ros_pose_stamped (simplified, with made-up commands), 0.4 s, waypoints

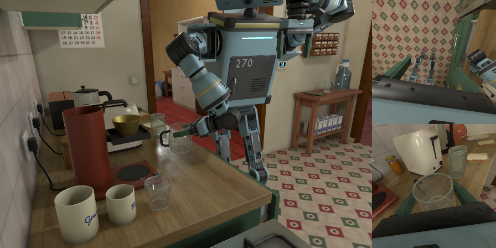R 308 -456 896, -58 -75 -31, -79 61 0, 89. L 430 -46 1178, 0 0 -100, 0 -100 0, 110. Camera 1194 -714 1215, -91 29 -30, 31 95 -3
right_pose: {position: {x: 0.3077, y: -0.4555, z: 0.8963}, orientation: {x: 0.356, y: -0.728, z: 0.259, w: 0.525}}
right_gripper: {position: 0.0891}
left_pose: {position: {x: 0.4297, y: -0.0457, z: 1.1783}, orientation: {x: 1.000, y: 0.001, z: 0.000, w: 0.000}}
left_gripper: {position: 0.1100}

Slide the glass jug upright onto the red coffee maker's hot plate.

right_pose: {position: {x: 0.3076, y: -0.4557, z: 0.9033}, orientation: {x: 0.356, y: -0.728, z: 0.259, w: 0.525}}
right_gripper: {position: 0.0757}
left_pose: {position: {x: 0.4297, y: -0.0457, z: 1.1783}, orientation: {x: 1.000, y: 0.000, z: 0.000, w: 0.000}}
